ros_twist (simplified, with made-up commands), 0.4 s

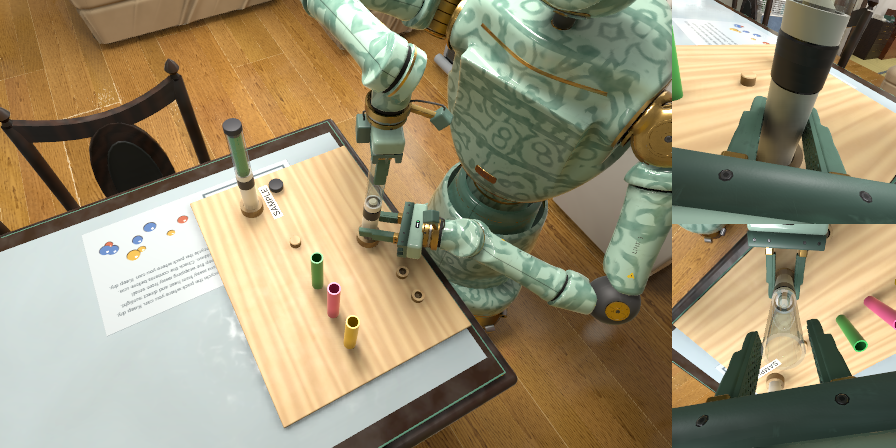R 484 -74 971, 0 0 -100, 64 76 0, 42. L 488 -79 784, 55 -82 -13, -83 -55 -1, 33. Base. Camera 891 237 1568, -38 -39 -84, -74 68 2

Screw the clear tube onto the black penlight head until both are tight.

right_twist: {linear: {x: 0.000, y: 0.000, z: 0.000}, angular: {x: 0.01, y: -0.02, z: 1.69}}
right_gripper: {position: 0.042}
left_twist: {linear: {x: 0.000, y: 0.000, z: 0.000}, angular: {x: 0.00, y: 0.00, z: 0.00}}
left_gripper: {position: 0.025}
cmd_vel: {linear: {x: 0.000, y: 0.000}, angular: {z: 0.000}}
